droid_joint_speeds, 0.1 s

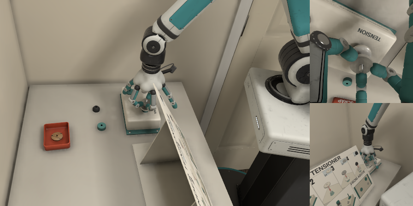R joints 0 24 121 0 34 -78, 501 -2 868, 0 0 -100, 21 98 0, 28, tips 0 -22 131, 97 -31 142, 13 18 132, -13 18 131, -90 -29 145. Torso joints 660. Base. Camera 485 765 1550, -1 -75 -66, -99 -9 12

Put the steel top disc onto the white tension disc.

[0.00, 0.05, 0.01, 0.00, -0.05, -0.01, 0.91, 0.000, 0.000, 0.000, 0.000, 0.000, 0.000, 0.000, 0.000, 0.000, 0.000, 0.000, 0.000, 0.000, 0.000, 0.000, 0.000, 0.000, 0.000, 0.00]
